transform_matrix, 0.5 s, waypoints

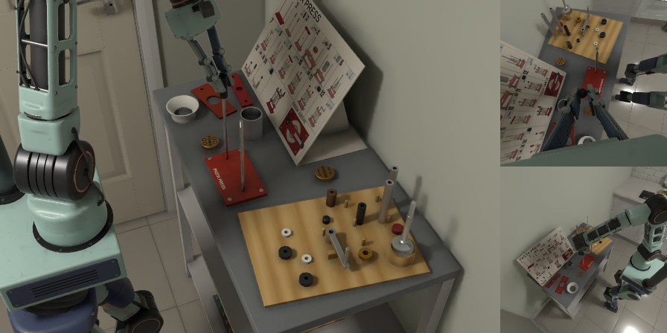R 403 211 248, 24 -40 -89, -87 -50 -1, 16. Base. Camera 82 -848 1089, 24 66 -71, 94 -35 -1
matrix: 0.436 -0.868 0.237 0.403 -0.771 -0.497 -0.398 0.211 0.464 -0.009 -0.886 0.248; gripper: 0.016
base: 0.000 0.000 0.000

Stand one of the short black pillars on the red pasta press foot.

matrix: 0.437 -0.867 0.238 0.403 -0.771 -0.497 -0.398 0.211 0.464 -0.010 -0.886 0.119; gripper: 0.008
